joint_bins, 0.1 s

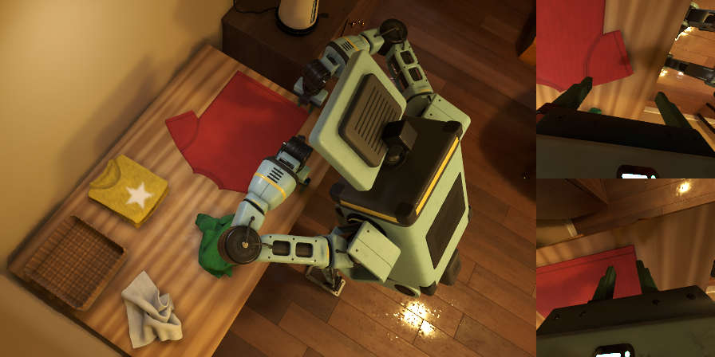R joints 131 42 -92 114 -84 90 -20, 473 -170 60, 0 0 -100, -100 -3 0, 36. L joints 142 40 -89 131 108 -91 4, 367 137 121, 1 1 -100, -100 -3 -1, 110. Torso joints 280. Base. Camera 233 669 1412, 13 -36 -92, -82 -56 10

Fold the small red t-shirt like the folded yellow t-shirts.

127 128 128 128 127 127 128 84 126 128 127 129 125 129 128 255 128 128 128 128
